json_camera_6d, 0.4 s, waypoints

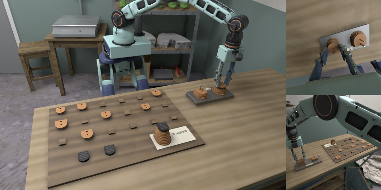R 390 -65 1021, -2 83 56, -95 16 -28, 45. Base. Camera 1407, 2 -83 -56
{"arm": {"position": [0.390, -0.065, 1.021], "rotation": [0.322, 0.540, -0.778, -0.946, 0.163, -0.279], "gripper": 0.045}, "base": [0.000, 0.000, 0.000]}

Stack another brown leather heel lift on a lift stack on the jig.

{"arm": {"position": [0.389, -0.057, 1.026], "rotation": [0.322, 0.537, -0.780, -0.947, 0.163, -0.278], "gripper": 0.037}, "base": [0.000, 0.000, 0.000]}
